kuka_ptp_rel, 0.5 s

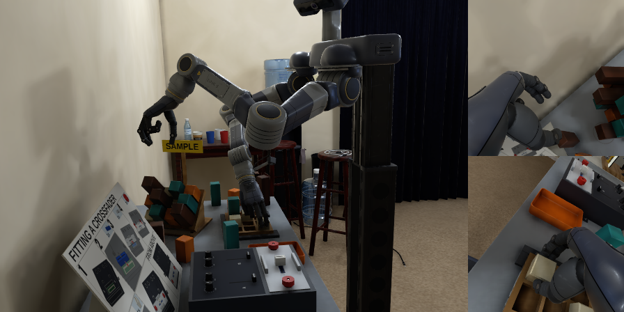R joints 14 66 -116 88 88 -31 -16, 293 98 884, -21 0 -98, 1 100 0, 32, tips 15 23 124, 24 70 125, 6 70 125, -10 43 56, -22 41 51. L joints 33 78 -60 85 53 -87 31, 601 152 1182, 0 1 -100, -99 15 0, 52, tips 15 -13 124, 24 -81 125, 6 -80 125, -10 -40 67, -21 -39 59. Torso joints 696. Base. Camera 465 1320 1378, -7 -97 -21, -100 8 -4

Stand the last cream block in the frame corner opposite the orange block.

R: PTP_REL {A1 -0.03, A2 -0.29, A3 -0.04, A4 -0.33, A5 0.05, A6 0.07, A7 -0.34}
R: GRIP(17.3)
R: SET_thumb({thumb_x -2.5, thumb_y -19.1, thumb_z 8.1})
R: SET_index({index_x 0.7, index_y 9.0, index_z 2.8})
R: SET_middle({middle_x 0.6, middle_y 9.7, middle_z 4.7})
L: GRIP(51.9)
